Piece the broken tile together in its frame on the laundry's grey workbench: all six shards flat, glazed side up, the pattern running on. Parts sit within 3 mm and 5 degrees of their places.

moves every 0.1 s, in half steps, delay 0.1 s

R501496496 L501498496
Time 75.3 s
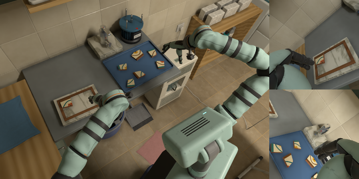C557 R551676409500600500421500562081t513490603i518589604m503590605e637644368 L472690347500600500579500438080t513510603i518411604m503410605e455660268

R501498496 L501496496
L501490496e506484495
R501498498e500490506 L501484496e509470490
Re500482508 L501476496e511466491
Re502480509 L502474494e511464491
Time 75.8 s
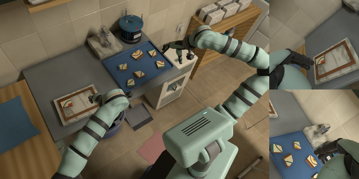C557 R551676410500600500422500562081t513490603i518589604m503590605e637642368 L472687347500600500579500438080t513510603i518411604m503410605e457654266

Re502478509 L502472494e513462491
Re503474511 L501468496502500501500e512460493
Re503470511 L501464498e512458493
Re502470513 L501460498e514456494
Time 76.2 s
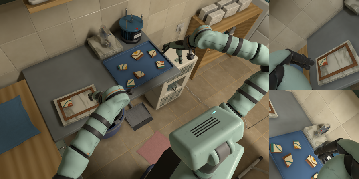C557 R551676410500600500421500562081t513490603i518589604m503590605e638636369 L472681347500600500579501438080t513510603i518411604m503410605e460645264

R501500496e502470513 L501460496e514456496
Re502468513 L501458496e514454496
Re502470515 L499458498e514454496
Re502472515 L499456498e514454496
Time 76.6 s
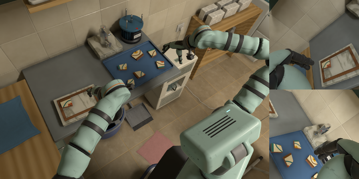C557 R551676410500600500421500562081t513490603i518589604m503590605e639629372 L472671347500600500579500438080t513510603i518411604m503410605e464634262

Re502474515 L499458496e512456495
R501496496e502474515 L499458496e511458497
Re502476515 L499460498e511458499
Re501478517 L501462498e511460499
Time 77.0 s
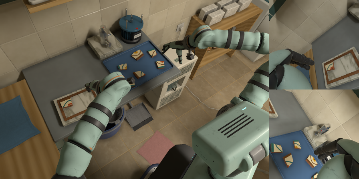C557 R551676410500600500421500562081t513490603i518589604m503590605e640623375 L472662347500600500579500438080t513510603i518411604m503410605e466624261

Re499480516 L501466498e508462500
Re500484515 L501468498500500500500e506466500
R501496496e500488513 L499472496e506472500
Re500490508 L499478496e504478499
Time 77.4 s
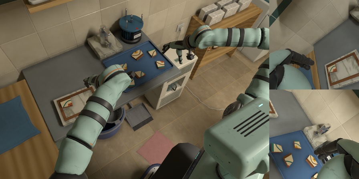C557 R551676410500600500421500562081t513490603i518589604m503590605e640619378 L472655347500600500579500438080t513510603i518411604m503410605e468616261

R501494496 L499482496e504484501
L499488498e504488501
L499492498
hold
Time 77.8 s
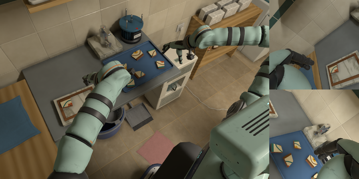C557 R551676409500600500421500562081t513490603i518589604m503590605e640618378 L472653347500600500579500438080t513510603i518411604m503410605e469613260

hold
hold
L526494455
L548494420
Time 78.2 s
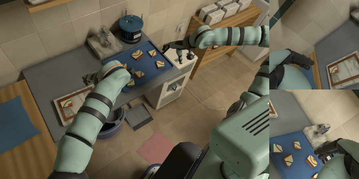C557 R551676410500600499421500562081t513490603i518589604m503590605e640618378 L475653342499600500579501438080t513510603i518411604m503410605e468612257

L544494428
L527494452
L513496479
L504498495
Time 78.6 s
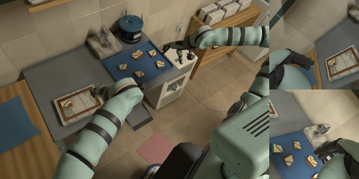C557 R551676409500600500421500562081t513490603i518589604m503590605e640618378 L480653333499600501579501438080t513510603i518411604m503410605e468608250

hold
hold
hold
hold
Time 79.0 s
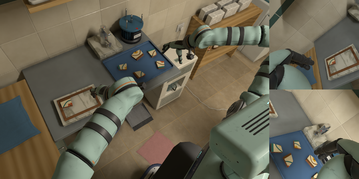C557 R551676410500600500421500562081t513490603i518589604m503590605e640618378 L480653334500600500579500438080t513510603i518411604m503410605e468608250

L502494492
L502494492
L502494494
hold
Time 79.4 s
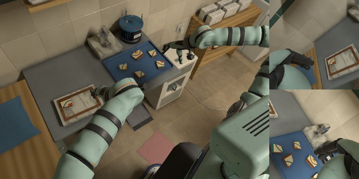C557 R551676409500600500421500562081t513490603i518589604m503590605e640618378 L480652333500600500579500438080t513510603i518411604m503410605e469608249

hold
L500496494
hold
R502500494
R505522491499492498500
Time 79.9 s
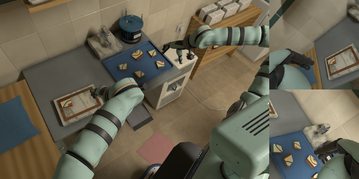C557 R551676409500600500421500562081t513490603i518589604m503590605e640618378 L480652333500600500579500438080t513510603i518411604m503410605e468608249

R509562484498480493500e509546526
R517602470497470491500e516580536
R524630453496462493500e527610535
R528640433497456497500e532630524
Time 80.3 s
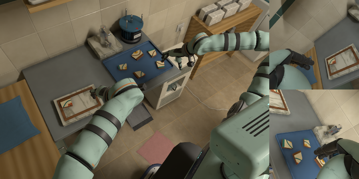C557 R554698403506600498410507543081t513490603i518589604m503590605e644634385 L480652333500600500579500438080t513510603i518411604m503410605e468608249

R530632419498456501500e544640505
R527610414500460506500e542636483
R522582419502468509500e542614471
R515554434503478509500e535584466
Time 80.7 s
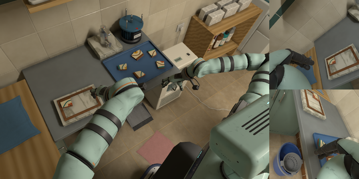C557 R559722388504600499402504517081t513490603i518589604m503590605e653663382 L480652333500600500579500438080t513510603i518411604m503410605e468608249

R510530459502488507500e522552473
R503512482e507522490
R500500494
R501496498500500500500
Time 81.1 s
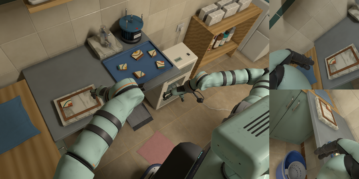C557 R561728381500600500400500509081t513490603i518589604m503590605e656670379 L480652333500600500579500438080t513510603i518411604m503410605e468608249

hold
R501496496
B504500500
B513501501
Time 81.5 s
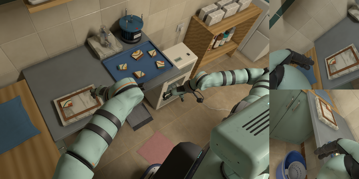C557 R561728381499600501400499509081t513490603i518589604m503590605e656670379 L480652333500600500579500438080t513510603i518411604m503410605e468608249

B525501501
B536502501
L485506510499500498500 B546503502
B553503502
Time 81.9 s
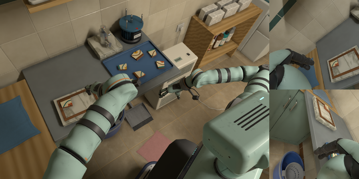C557 R551727387499600501400499509081t513490603i518589604m503590605e642670389 L471652339499600500579501438080t513510603i518411604m503410605e455608258

B558503502
L499496498 B561503503
B561503503
B559503502
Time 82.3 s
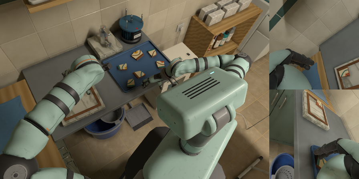C557 R525728405499600500400499508081t513490603i518589604m503590605e620670404 L445652356500600500579500439080t513510603i518411604m503410605e434608272

B555503502
B548503502
B539502502
B528501501
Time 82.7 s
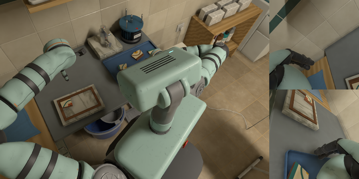C557 R507728416500600500400500507081t513490603i518589604m503590605e602669417 L427653367500600500580500439080t513510603i518411604m503410605e417607283

B517501501
hold
hold
hold
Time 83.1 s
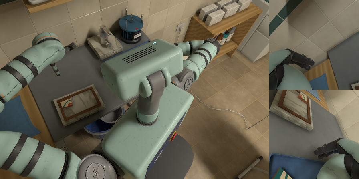C557 R503728419499600500400499507081t513490603i518589604m503590605e598669419 L423652370500600500580500440080t513510603i518411604m503410605e413607286

hold
hold
hold
hold
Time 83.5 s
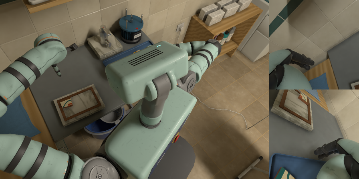C557 R503728419499600500400499507081t513490603i518589604m503590605e598670420 L423652370500600500580500440080t513510603i518411604m503410605e413608286

hold
hold
hold
R501538496t500504501i500497501m500496500
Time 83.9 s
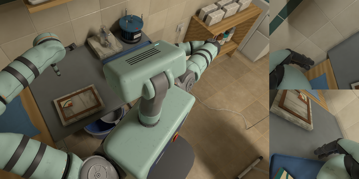C557 R503728419499600501400499507081t513490603i518589604m503590605e598670419 L423652370500600500580500440080t513510603i518411604m503410605e413608286

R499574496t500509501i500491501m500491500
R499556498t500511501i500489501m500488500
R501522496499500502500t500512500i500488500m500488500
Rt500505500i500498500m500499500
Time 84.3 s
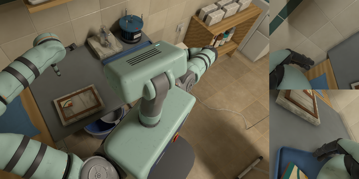C557 R503739419499600500400499507067t513500605i518578606m503579605e598680417 L423652370500600500580500440080t513510603i518411604m503410605e413608286

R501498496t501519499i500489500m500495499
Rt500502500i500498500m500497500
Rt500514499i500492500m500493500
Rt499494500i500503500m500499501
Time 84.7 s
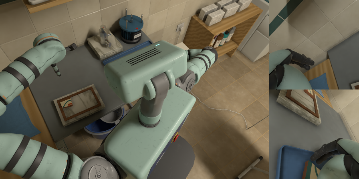C557 R503740419499600500400499507049t513511605i518571606m503574605e598680416 L423652370500600500580500440080t513510603i518411604m503410605e413608286

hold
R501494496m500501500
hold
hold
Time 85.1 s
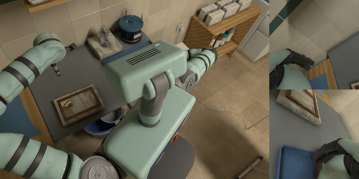C557 R503739419499600500400499507054t512507605i518573606m503573606e598680416 L423652370500600500580500440080t513510603i518411604m503410605e413608286

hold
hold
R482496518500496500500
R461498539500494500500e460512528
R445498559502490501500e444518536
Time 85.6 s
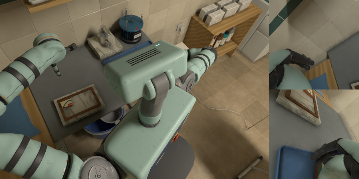C557 R499740423499600500400499505054t512506605i518573606m503573605e594681420 L423652370500600500580500440080t513510603i518411604m503410605e413608286

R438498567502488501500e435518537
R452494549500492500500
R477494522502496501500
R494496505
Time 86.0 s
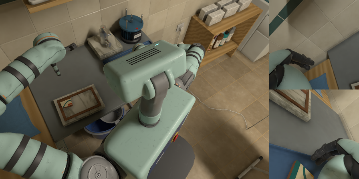C557 R488740434499600500400499498054t512506605i518573606m503573605e583683425 L423652370500600500580500440080t513510603i518411604m503410605e413608286

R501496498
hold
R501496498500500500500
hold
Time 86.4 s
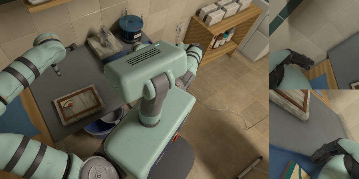C557 R489740434499600500400499498054t512506605i518573606m503573605e583683426 L423652370500600500580500440080t513510603i518411604m503410605e413608286

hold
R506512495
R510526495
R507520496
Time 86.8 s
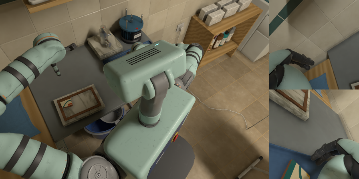C557 R489743434499600500400499498054t512506605i518573606m503573605e584685425 L423652370500600500580500440080t513510603i518411604m503410605e413608286

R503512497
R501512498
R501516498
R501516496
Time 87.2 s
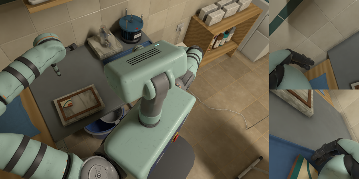C557 R490746434499600500400499498054t512506605i518573606m503573605e583687424 L423652370500600500580500440080t513510603i518411604m503410605e413608286

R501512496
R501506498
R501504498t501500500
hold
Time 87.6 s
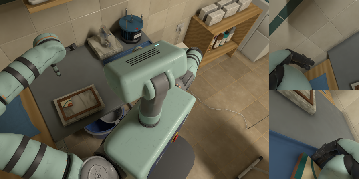C557 R490748434499600500400499498055t512506604i518573606m503573605e583688423 L423652369500600500580500440080t513510603i518411604m503410605e413608286

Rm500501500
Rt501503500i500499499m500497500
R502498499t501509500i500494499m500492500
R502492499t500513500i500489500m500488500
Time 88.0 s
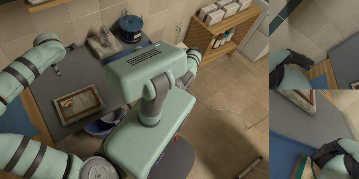C557 R490748434499600500400499498054t512506604i518572605m503572605e583688423 L423652370500600500580500440080t513510603i518411604m503410605e413608286

R501492498t500503500i500498500m500499500
Rt500507500i500495500m500499500
Rt501511498i500493499m500497499
Rt501514498i500491499m500495499
